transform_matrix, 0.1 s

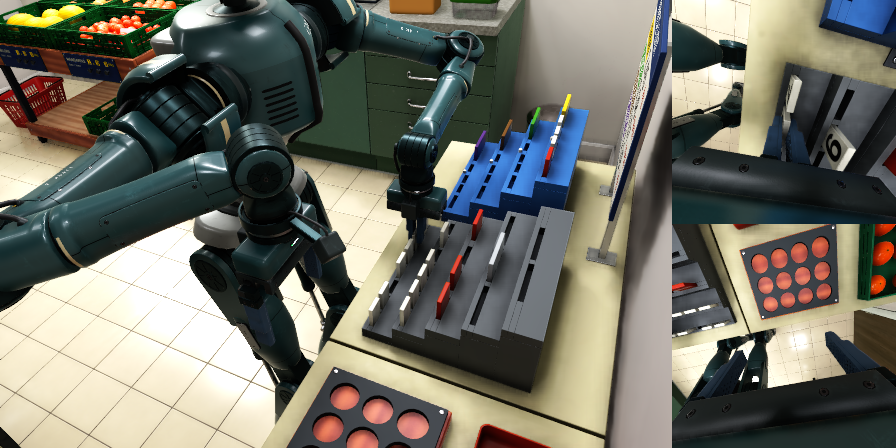R 299 -348 283, 0 0 -100, 0 -100 0, 110. L 313 80 49, 0 -1 -100, 100 -1 0, 7. Base. Camera 589 -691 756, -41 66 -63, 89 45 -10
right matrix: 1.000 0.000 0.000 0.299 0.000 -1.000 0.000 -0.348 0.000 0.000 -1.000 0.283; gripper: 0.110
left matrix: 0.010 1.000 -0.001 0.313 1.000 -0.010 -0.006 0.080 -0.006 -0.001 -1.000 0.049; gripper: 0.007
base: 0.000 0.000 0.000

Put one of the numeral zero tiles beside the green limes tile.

left matrix: 0.009 1.000 0.000 0.313 1.000 -0.009 -0.006 0.080 -0.006 0.000 -1.000 0.059; gripper: 0.000
